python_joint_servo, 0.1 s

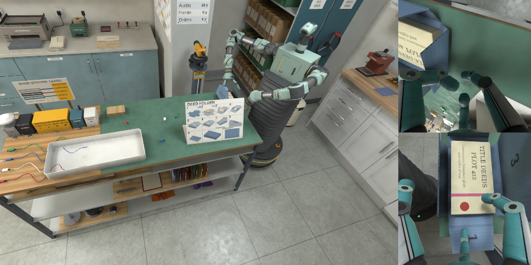R joints 42 90 -73 127 -103 38 -103, 352 -327 58, 32 48 -82, 59 -77 -23, 126, tips 0 -99 137, 38 23 147, -60 35 147. L joints 95 4 -125 91 -104 37 -170, 492 -107 33, 12 -39 -91, -28 87 -41, 10, tips 0 0 146, 17 -9 108, -16 -10 108. Torso joints 385. Base. Camera 1660 519 1162, -51 -43 -74, -72 69 10
right.servo_j([0.740, 1.572, -1.269, 2.216, -1.796, 0.667, -1.805])
right.gripper.move(0.126)
right.move_thumb(0.000, -0.099, 0.137)
right.move_index(0.038, 0.023, 0.147)
right.move_middle(-0.060, 0.035, 0.147)
left.servo_j([1.659, 0.062, -2.174, 1.591, -1.813, 0.650, -2.971])
left.gripper.move(0.010)
left.move_thumb(0.000, 0.000, 0.146)
left.move_index(0.017, -0.009, 0.108)
left.move_middle(-0.016, -0.010, 0.108)
torso.move(0.385)
base.move(0.000, 0.000, 0.000)

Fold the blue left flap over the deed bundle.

right.servo_j([0.735, 1.566, -1.274, 2.213, -1.802, 0.653, -1.797])
right.gripper.move(0.128)
right.move_index(0.038, 0.022, 0.147)
right.move_middle(-0.063, 0.036, 0.146)
left.servo_j([1.649, -0.022, -2.190, 1.560, -1.835, 0.626, -2.896])
left.move_thumb(0.000, 0.000, 0.147)
torso.move(0.382)
